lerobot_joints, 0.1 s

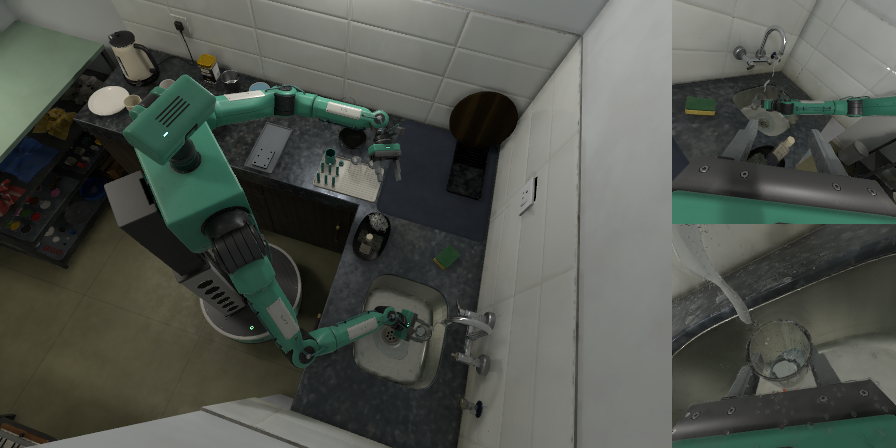R joints 0 42 -13 70 -22 -37 -81, 551 -683 790, 59 -60 -53, -78 -60 -20, 59. L joints 71 6 -72 59 -48 64 -58, 646 -176 1174, -32 -88 -34, -93 22 30, 68. Torso joints 803. Base. Camera 104 -646 2223, 24 35 -91, 86 -50 4
{"right_j1.pos": 0.4, "right_j2.pos": 41.7, "right_j3.pos": -12.6, "right_j4.pos": 69.5, "right_j5.pos": -21.6, "right_j6.pos": -36.6, "right_j7.pos": -80.6, "right_grip.pos": 53, "left_j1.pos": 70.8, "left_j2.pos": 6.5, "left_j3.pos": -71.9, "left_j4.pos": 58.7, "left_j5.pos": -48.4, "left_j6.pos": 64.0, "left_j7.pos": -58.1, "left_grip.pos": 62, "t1.pos": 802.9, "forward.pos": 0.0, "left.pos": 0.0, "turn_left.pos": 0.0}

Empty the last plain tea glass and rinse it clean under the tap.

{"right_j1.pos": 0.4, "right_j2.pos": 41.7, "right_j3.pos": -12.6, "right_j4.pos": 69.6, "right_j5.pos": -21.7, "right_j6.pos": -36.7, "right_j7.pos": -80.6, "right_grip.pos": 44, "left_j1.pos": 70.7, "left_j2.pos": 6.5, "left_j3.pos": -71.9, "left_j4.pos": 58.8, "left_j5.pos": -48.4, "left_j6.pos": 64.0, "left_j7.pos": -58.1, "left_grip.pos": 62, "t1.pos": 802.9, "forward.pos": 0.0, "left.pos": -0.2, "turn_left.pos": 0.0}
